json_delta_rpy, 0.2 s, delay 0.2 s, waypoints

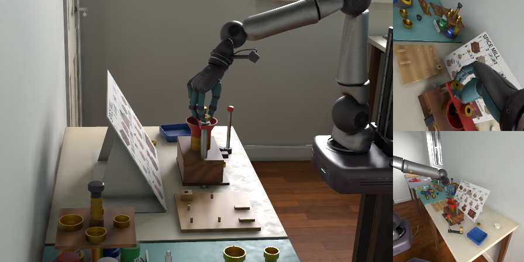R 514 92 204, 0 0 -100, 79 62 0, 20, tips 15 30 124, 24 65 125, 7 65 125, -10 40 62, -21 40 56. Base. Camera 776 1777 801, -13 -93 -35, -99 12 4

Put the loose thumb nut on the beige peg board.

{"arm": {"position": {"x": 0.0, "y": 0.0, "z": 4.0}, "rotation": {"roll": 0.1, "pitch": -0.1, "yaw": -0.3}, "grip": 0.05, "thumb": {"thumb_x": 1.5, "thumb_y": 17.8, "thumb_z": -5.0}, "index": {"index_x": -1.0, "index_y": -9.3, "index_z": -2.0}, "middle": {"middle_x": -0.9, "middle_y": -8.9, "middle_z": -2.9}, "ring": {"ring_x": 0.0, "ring_y": 0.9, "ring_z": -4.4}, "little": {"little_x": -0.1, "little_y": 0.3, "little_z": -2.7}}, "base": {"forward": 0.2, "left": -0.1, "turn_left": 0.0}}
